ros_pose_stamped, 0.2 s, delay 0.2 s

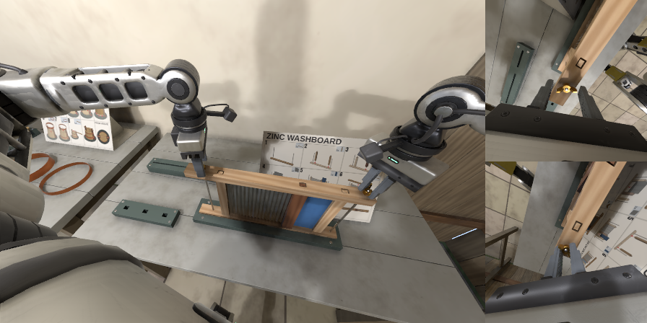R 436 -145 274, 0 0 -100, 63 78 0, 15. L 346 255 274, 0 0 -100, -87 -49 0, 49. Base. Head 24 45. Camera 115 33 583, 65 29 -70, 41 -91 0
right_pose: {position: {x: 0.4361, y: -0.1454, z: 0.2736}, orientation: {x: 0.333, y: 0.943, z: -0.002, w: 0.000}}
right_gripper: {position: 0.0151}
left_pose: {position: {x: 0.3457, y: 0.2550, z: 0.2742}, orientation: {x: 0.863, y: -0.505, z: 0.000, w: 0.000}}
left_gripper: {position: 0.0490}
base: {forward: 0.0000, left: 0.0000, turn_left: 0.000}
head: {pan: 0.419, tilt: 0.779}

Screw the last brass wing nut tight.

right_pose: {position: {x: 0.4360, y: -0.1453, z: 0.2736}, orientation: {x: 0.335, y: 0.942, z: -0.001, w: 0.000}}
right_gripper: {position: 0.0001}
left_pose: {position: {x: 0.3456, y: 0.2547, z: 0.2741}, orientation: {x: 0.997, y: -0.076, z: 0.000, w: -0.001}}
base: {forward: -0.0001, left: 0.0000, turn_left: 0.000}
